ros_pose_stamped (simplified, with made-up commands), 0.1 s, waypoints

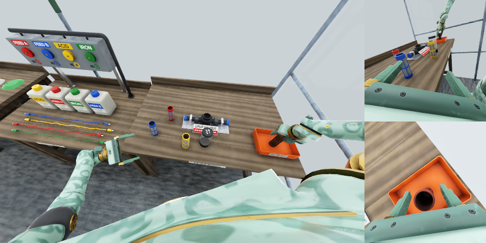R 278 -628 82, 28 -31 -91, -75 -67 0, 74. L 441 137 84, 5 -100 -7, -90 -2 -44, 110. Base. Camera 110 -21 658, 58 -17 -80, -28 -96 0
right_pose: {position: {x: 0.2777, y: -0.6278, z: 0.0821}, orientation: {x: 0.891, y: -0.400, z: 0.198, w: 0.087}}
right_gripper: {position: 0.0735}
left_pose: {position: {x: 0.4407, y: 0.1366, z: 0.0845}, orientation: {x: 0.404, y: -0.610, z: 0.587, w: 0.347}}
left_gripper: {position: 0.1100}
base: {forward: 0.0000, left: 0.0000, turn_left: 0.000}

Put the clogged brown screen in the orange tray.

right_pose: {position: {x: 0.2783, y: -0.6279, z: 0.0823}, orientation: {x: 0.891, y: -0.400, z: 0.197, w: 0.087}}
right_gripper: {position: 0.0762}
left_pose: {position: {x: 0.4405, y: 0.1369, z: 0.0849}, orientation: {x: 0.404, y: -0.610, z: 0.587, w: 0.347}}
base: {forward: -0.0001, left: -0.0004, turn_left: 0.001}
